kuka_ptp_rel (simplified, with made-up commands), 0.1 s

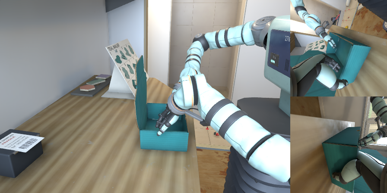R joints 67 54 -89 116 23 -41 24, 469 -73 23, 67 -6 -74, 4 100 -5, 10, tips 11 29 103, 17 51 104, 3 51 104. L joints 30 47 -27 118 80 -76 -28, 467 154 79, 51 6 -86, -4 100 5, 34, tips 12 -17 104, 15 -66 105, 4 -62 105. Torso joints 276. Base. Camera 446 764 416, 11 -93 -35, -99 -12 0

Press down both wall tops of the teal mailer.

R: PTP_REL {A1 -0.06, A2 -0.03, A3 0.00, A4 -0.05, A5 -0.07, A6 0.03, A7 0.01}
R: GRIP(0.1)
L: PTP_REL {A1 1.99, A2 1.39, A3 -0.54, A4 -0.93, A5 4.66, A6 -2.68, A7 2.43}
L: SET_index({index_x 0.4, index_y 1.1, index_z 0.1})
